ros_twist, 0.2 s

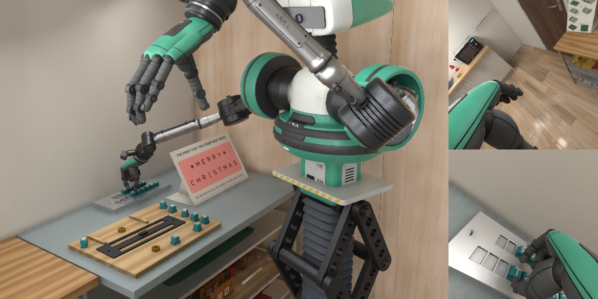R 269 -757 55, 0 1 -100, 31 -95 -1, 15, tips 15 26 124, 15 68 125, 7 43 74, -10 40 66, -21 40 59. L 562 248 575, 0 0 -100, -100 0 0, 96, tips 15 12 123, 21 -106 124, 4 -106 125, -13 -107 122, -28 -104 102. Base. Camera 875 903 728, -51 -81 -29, -84 54 -3

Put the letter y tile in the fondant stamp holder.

right_twist: {linear: {x: -0.030, y: 0.107, z: 0.096}, angular: {x: -0.01, y: -0.01, z: 0.39}}
right_gripper: {position: 0.015}
right_thumb: {thumb_x: 0.000, thumb_y: 0.000, thumb_z: 0.000}
right_index: {index_x: 0.000, index_y: 0.000, index_z: 0.000}
right_middle: {middle_x: 0.000, middle_y: 0.000, middle_z: 0.000}
right_ring: {ring_x: 0.000, ring_y: 0.000, ring_z: 0.000}
right_little: {little_x: 0.000, little_y: 0.000, little_z: 0.000}
left_twist: {linear: {x: 0.000, y: 0.000, z: 0.000}, angular: {x: 0.00, y: 0.00, z: 0.00}}
left_gripper: {position: 0.096}
left_thumb: {thumb_x: 0.000, thumb_y: 0.000, thumb_z: 0.000}
left_index: {index_x: 0.000, index_y: 0.000, index_z: 0.000}
left_middle: {middle_x: 0.000, middle_y: 0.000, middle_z: 0.000}
left_ring: {ring_x: 0.000, ring_y: 0.000, ring_z: 0.000}
left_little: {little_x: 0.000, little_y: 0.000, little_z: 0.000}
cmd_vel: {linear: {x: 0.000, y: 0.000}, angular: {z: 0.00}}
